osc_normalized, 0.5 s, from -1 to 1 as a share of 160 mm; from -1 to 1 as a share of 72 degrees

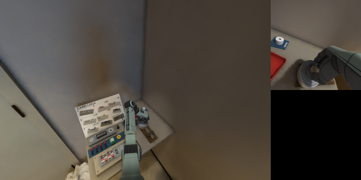R 703 -138 968, -1 0 -100, 0 -100 0, 23, tips 20 35 148, 31 77 150, 8 77 150, -13 48 73. Base. Camera 119 -9 1711, 84 -8 -54, -10 -100 0

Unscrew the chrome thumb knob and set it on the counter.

[-0.002, -0.002, 0.000, 0.004, -0.004, 0.503, 0.86, 0.000, 0.000, 0.000, 0.000, 0.000, 0.000, 0.000, 0.000, 0.000, 0.000, 0.013, -0.026, 0.000, 0.000, 0.000]
